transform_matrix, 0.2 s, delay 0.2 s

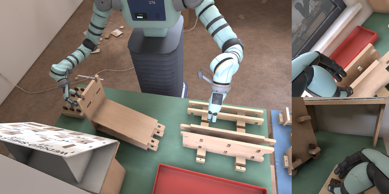R 526 -326 871, 2 71 -70, 100 -3 0, 18, tips 13 24 105, 18 55 105, 3 55 105. L 590 357 1003, 0 0 -100, -100 4 0, 20, tips 12 -23 104, 18 -56 106, 4 -56 105. Base. Camera 991 298 1692, -53 -26 -81, -23 96 -15
right matrix: 0.019 1.000 0.021 0.526 0.701 -0.029 0.712 -0.326 0.713 0.002 -0.701 0.871; gripper: 0.018; thumb: 0.013 0.024 0.105; index: 0.018 0.055 0.105; middle: 0.003 0.055 0.105
left matrix: -0.040 -0.999 -0.003 0.590 -0.999 0.040 0.001 0.357 -0.001 0.003 -1.000 1.003; gripper: 0.020; thumb: 0.012 -0.023 0.104; index: 0.018 -0.056 0.106; middle: 0.004 -0.056 0.105
base: 0.000 0.000 0.000

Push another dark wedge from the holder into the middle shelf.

right matrix: 0.019 0.999 0.025 0.528 0.703 -0.031 0.710 -0.325 0.711 0.004 -0.703 0.855; gripper: 0.004; thumb: 0.013 0.031 0.105; index: 0.018 0.048 0.105; middle: 0.003 0.047 0.105
left matrix: -0.040 -0.999 -0.003 0.590 -0.999 0.040 0.001 0.357 -0.001 0.003 -1.000 1.004; thumb: 0.013 -0.023 0.105; index: 0.018 -0.055 0.105; middle: 0.003 -0.055 0.104
